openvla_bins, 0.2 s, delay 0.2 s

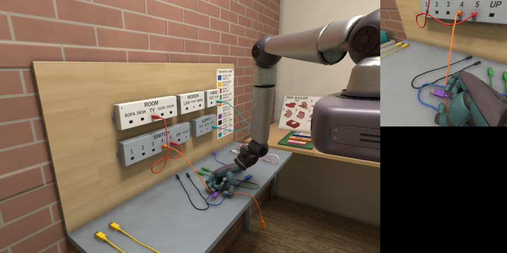R 107 259 829, -23 93 -28, -88 -8 47, 16, tips 17 25 106, 17 69 107, 6 43 74, -10 40 66, -21 39 60. Base. Camera 1278, -4 -97 -24

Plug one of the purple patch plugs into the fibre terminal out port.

127 116 125 128 128 128 22 129 133 126 129 122 126 128 128 126 128 128 126 128 128 127 128 128 128
